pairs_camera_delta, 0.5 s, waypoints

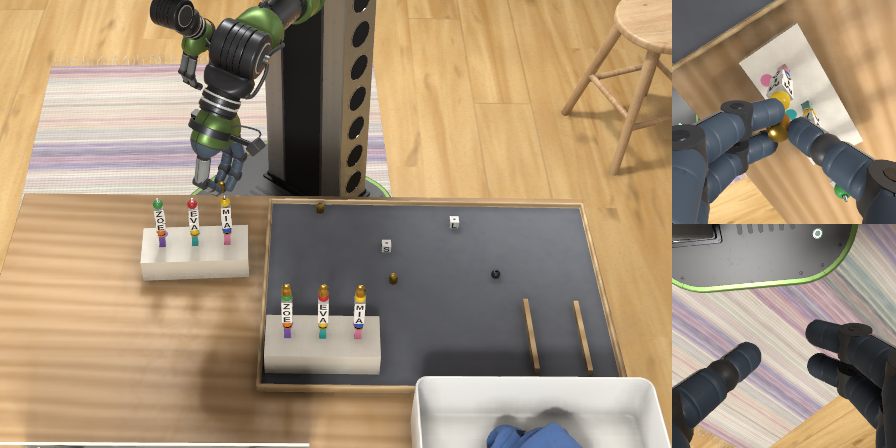R -320 -351 2322, -3 68 73, -62 56 -55, 27, tips 0 -23 145, 12 22 147, -12 22 147. L -186 -65 1558, -2 68 73, -56 60 -58, 3, tips 0 10 145, 12 -8 146, -12 -11 147. Base. Camera 2102, 2 -68 -73

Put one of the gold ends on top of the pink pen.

R: grip=-1 thumb thumb_x=+0 thumb_y=+0 thumb_z=+0 index index_x=+0 index_y=+0 index_z=+0 middle middle_x=+0 middle_y=+0 middle_z=+0 | L: position x=+5 y=+8 z=+6 rotation rx=-0.3 ry=+0.4 rz=-0.4 grip=-3 thumb thumb_x=+0 thumb_y=-7 thumb_z=-2 index index_x=+0 index_y=+5 index_z=-2 middle middle_x=+0 middle_y=+6 middle_z=-2 | base forward=+0 left=+0 turn_left=+0.0
